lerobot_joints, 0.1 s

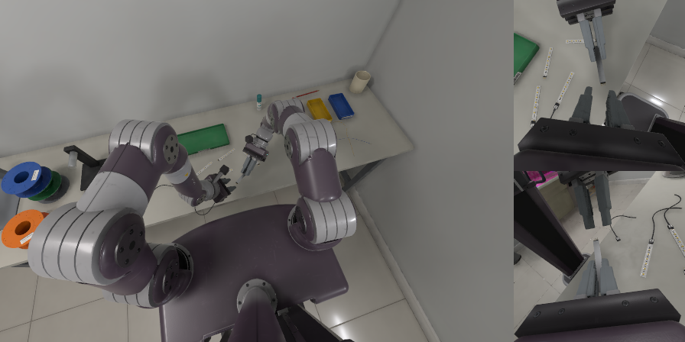R joints 5 67 39 47 -143 -81 -156, 379 -85 71, -57 64 -51, 77 63 -7, 11. L joints -24 14 72 99 150 39 -20, 328 -3 98, 32 -48 -82, -92 -35 -16, 28. Torso joints 758. Camera 2 -19 853, 42 -13 -90, -29 -96 0
{"right_j1.pos": 5.0, "right_j2.pos": 66.7, "right_j3.pos": 38.7, "right_j4.pos": 46.7, "right_j5.pos": -143.2, "right_j6.pos": -81.0, "right_j7.pos": -156.4, "right_grip.pos": 12, "left_j1.pos": -23.5, "left_j2.pos": 13.7, "left_j3.pos": 71.6, "left_j4.pos": 99.2, "left_j5.pos": 150.5, "left_j6.pos": 39.1, "left_j7.pos": -20.0, "left_grip.pos": 30, "t1.pos": 757.8}

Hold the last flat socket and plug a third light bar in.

{"right_j1.pos": 1.8, "right_j2.pos": 67.5, "right_j3.pos": 37.7, "right_j4.pos": 44.5, "right_j5.pos": -143.0, "right_j6.pos": -76.2, "right_j7.pos": -155.5, "right_grip.pos": 0, "left_j1.pos": -22.8, "left_j2.pos": 17.3, "left_j3.pos": 69.6, "left_j4.pos": 100.4, "left_j5.pos": 153.2, "left_j6.pos": 41.6, "left_j7.pos": -4.1, "left_grip.pos": 30, "t1.pos": 759.5}
